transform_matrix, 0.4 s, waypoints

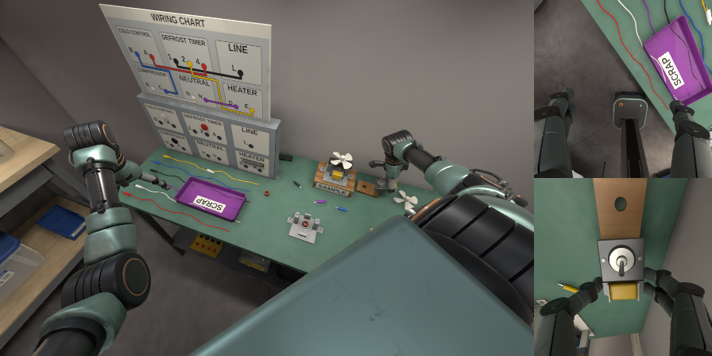R 295 -740 930, -21 -27 -94, 64 -77 8, 50, tips 0 -33 145, 12 34 147, -12 34 147. L 619 116 1078, 0 0 -100, 0 -100 0, 126, tips 0 75 145, 12 -74 147, -12 -74 147. Base. Camera 119 -42 1621, 53 -31 -79, -51 -86 0
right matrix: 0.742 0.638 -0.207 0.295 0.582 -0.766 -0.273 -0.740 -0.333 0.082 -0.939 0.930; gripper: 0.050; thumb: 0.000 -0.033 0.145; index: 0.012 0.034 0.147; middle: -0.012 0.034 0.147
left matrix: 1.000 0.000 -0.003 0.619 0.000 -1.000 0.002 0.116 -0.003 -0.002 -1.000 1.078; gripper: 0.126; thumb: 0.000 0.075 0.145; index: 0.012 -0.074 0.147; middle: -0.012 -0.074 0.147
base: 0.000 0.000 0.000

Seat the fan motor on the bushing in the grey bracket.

right matrix: 0.546 0.792 -0.273 0.279 0.473 -0.560 -0.680 -0.721 -0.692 0.243 -0.680 0.941; gripper: 0.034; thumb: 0.000 -0.009 0.138; index: 0.012 0.014 0.142; middle: -0.012 0.014 0.142
left matrix: 1.000 0.000 -0.002 0.619 0.000 -1.000 0.001 0.116 -0.002 -0.001 -1.000 1.079
